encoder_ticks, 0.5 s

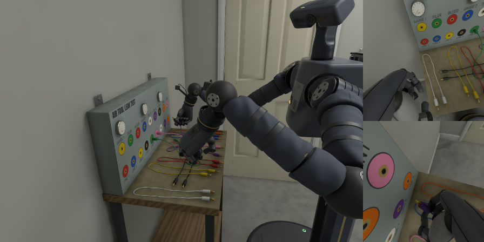R joints 47 18 -29 86 30 -98 138, 666 -147 928, 49 61 -62, -1 -71 -71, 0, tips 17 41 105, 19 50 107, 7 47 60, -10 44 54, -23 43 49. L joints 27 69 -3 113 82 -95 46, 451 361 1040, -22 -39 -89, -94 -17 31, 11, tips 17 -28 106, 18 -65 108, 7 -43 75, -10 -40 66, -22 -39 60. Torso joints 683. Base. Camera 369 932 1369, 22 -91 -35, -98 -22 -5
2579,2250,1718,3031,2385,934,3618,0,17,41,105,19,50,107,7,47,60,-10,44,54,-23,43,49,2359,2830,2018,3331,2981,968,2575,11,17,-28,106,18,-65,108,7,-43,75,-10,-40,66,-22,-39,60,683,0,0,2048

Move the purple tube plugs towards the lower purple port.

2569,2266,1709,3076,2395,894,3599,0,23,66,85,26,26,85,7,46,61,-10,44,55,-22,42,50,2358,2831,2019,3332,2981,969,2575,11,17,-28,107,17,-66,107,7,-43,75,-10,-40,67,-21,-39,59,683,0,0,2048
